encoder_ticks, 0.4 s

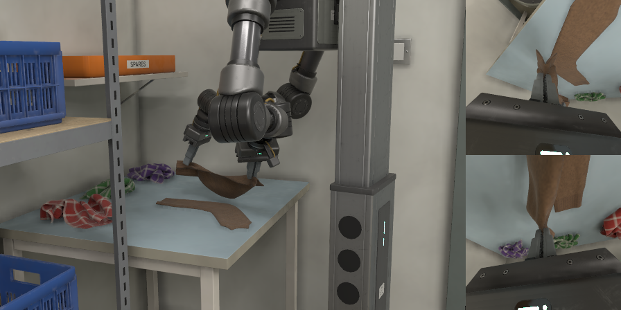R joints 22 6 -61 92 -9 -82 62, 461 12 903, 43 7 -90, -16 99 0, 3. L joints -12 35 -80 127 43 -51 -9, 180 90 904, 41 -41 -82, 71 70 0, 4. Torso joints 945. Base. Camera -557 1397 1236, 51 -84 -18, -85 -52 -1
2295,2120,1354,3100,1942,1119,2756,3,1910,2451,1134,3492,2542,1471,1951,4,945,0,0,2048

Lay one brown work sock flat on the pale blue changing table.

2328,2071,1260,2998,1989,1164,2801,4,1923,2538,1120,3447,2458,1560,2091,4,945,0,0,2048
